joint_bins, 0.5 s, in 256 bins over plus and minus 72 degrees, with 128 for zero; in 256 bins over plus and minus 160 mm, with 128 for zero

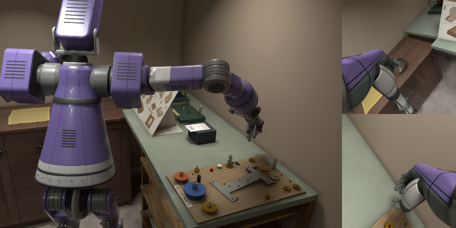R joints 63 111 -97 78 141 -10 -26, 211 -737 112, 7 -4 -100, 77 -63 8, 21, tips 15 29 124, 24 66 125, 7 65 125, -10 40 66. L joints 69 43 -41 117 44 -99 48, 495 175 245, 0 0 -100, -100 0 0, 96, tips 15 12 123, 21 -106 124, 4 -106 125, -13 -107 122. Torso joints 513. Base. Camera -977 -325 725, 92 -2 -39, 0 -100 4

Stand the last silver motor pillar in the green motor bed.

115 129 131 127 131 135 140 57 128 128 128 128 128 128 128 128 128 128 128 128 128 128 128 128 128 128 128 255 128 128 128 128 128 128 128 128 128 128 128 128 128 128 128 128
